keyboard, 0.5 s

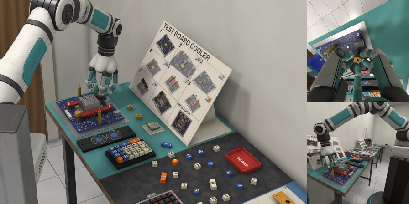R -156 1030 1601, -14 98 -16, 69 -2 -72, 27, tips 0 -21 146, 21 -6 146, 13 18 147, -13 18 147, -20 -7 146. Base. Camera 1085, 2 56 83, 100 -4 0

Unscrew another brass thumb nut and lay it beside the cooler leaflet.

> f4 x11 thumb 0 6 0 index -6 1 0 middle -3 -4 0 ring 5 -5 0 little 5 0 0
